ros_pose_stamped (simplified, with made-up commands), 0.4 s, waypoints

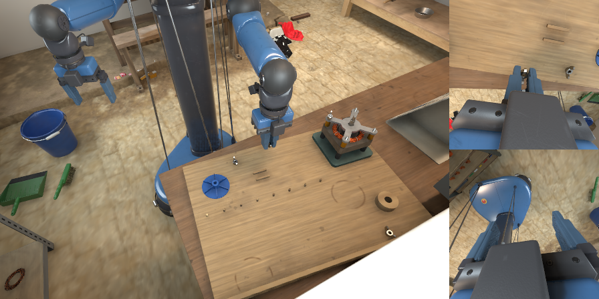R 215 -245 156, 0 0 -100, 0 -100 0, 94. L 351 258 68, 0 -1 -100, 26 -96 1, 13. Base. Camera 812 155 635, -62 -3 -79, 3 100 -6
right_pose: {position: {x: 0.2154, y: -0.2447, z: 0.1565}, orientation: {x: -1.000, y: 0.000, z: -0.001, w: 0.001}}
right_gripper: {position: 0.0940}
left_pose: {position: {x: 0.3511, y: 0.2577, z: 0.0681}, orientation: {x: 0.991, y: 0.134, z: 0.000, w: 0.006}}
left_gripper: {position: 0.0134}
base: {forward: 0.0000, left: 0.0000, turn_left: 0.000}

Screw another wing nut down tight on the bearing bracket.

right_pose: {position: {x: 0.2154, y: -0.2446, z: 0.1566}, orientation: {x: -1.000, y: 0.000, z: -0.001, w: 0.001}}
left_pose: {position: {x: 0.3145, y: 0.4008, z: 0.1431}, orientation: {x: 0.989, y: 0.150, z: -0.001, w: 0.001}}
left_gripper: {position: 0.0086}
base: {forward: 0.0000, left: 0.0001, turn_left: 0.000}
